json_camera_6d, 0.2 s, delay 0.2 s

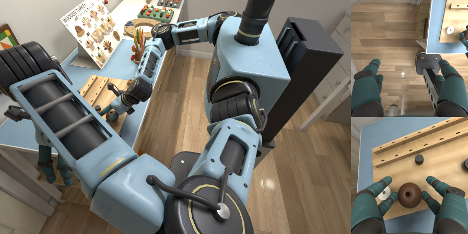R -282 -17 814, -71 36 61, 37 -54 75, 68, tips 19 -42 131, 19 42 131, -19 32 132, -19 -32 131. L -229 79 431, -8 65 76, 15 -74 65, 112, tips 19 66 131, 19 -66 131, -19 -66 131, -19 66 131. Base. Camera 1468, 8 -65 -75
{"right": {"position": [-0.282, -0.017, 0.814], "rotation": [-0.602, -0.759, -0.248, 0.374, -0.542, 0.753], "gripper": 0.068, "thumb": [0.019, -0.042, 0.131], "index": [0.019, 0.042, 0.131], "middle": [-0.019, 0.032, 0.132], "ring": [-0.019, -0.032, 0.131]}, "left": {"position": [-0.229, 0.079, 0.431], "rotation": [-0.985, -0.166, 0.038, 0.150, -0.742, 0.654], "gripper": 0.112, "thumb": [0.019, 0.066, 0.131], "index": [0.019, -0.066, 0.131], "middle": [-0.019, -0.066, 0.131], "ring": [-0.019, 0.066, 0.131]}, "base": [0.000, 0.000, 0.000]}

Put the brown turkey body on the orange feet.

{"right": {"position": [-0.259, -0.118, 0.840], "rotation": [-0.620, -0.738, -0.267, 0.335, -0.557, 0.760], "gripper": 0.068, "thumb": [0.019, -0.042, 0.131], "index": [0.019, 0.042, 0.131], "middle": [-0.019, 0.023, 0.131], "ring": [-0.019, -0.024, 0.129]}, "left": {"position": [-0.229, 0.079, 0.431], "rotation": [-0.985, -0.167, 0.037, 0.150, -0.741, 0.655], "gripper": 0.112, "thumb": [0.019, 0.066, 0.131], "index": [0.019, -0.066, 0.131], "middle": [-0.019, -0.066, 0.131], "ring": [-0.019, 0.066, 0.131]}, "base": [0.000, 0.000, 0.000]}
